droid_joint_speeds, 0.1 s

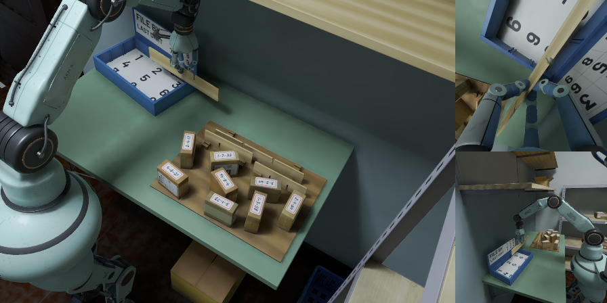R joints 3 40 78 0 59 5, 581 -27 142, -3 0 -100, 99 -13 -3, 0, tips 0 -10 146, 6 4 145, -5 4 146. Torso joints 310. Base. Camera -302 -671 1047, 57 28 -78, 53 -85 8

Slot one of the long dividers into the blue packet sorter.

[-0.39, 0.08, -0.20, -0.02, 0.11, 0.50, 0.95, 0.000, 0.000, 0.000, 0.000, 0.000, 0.000, 0.000, 0.000, 0.000, 0.000, 0.000, 0.000, 0.00]
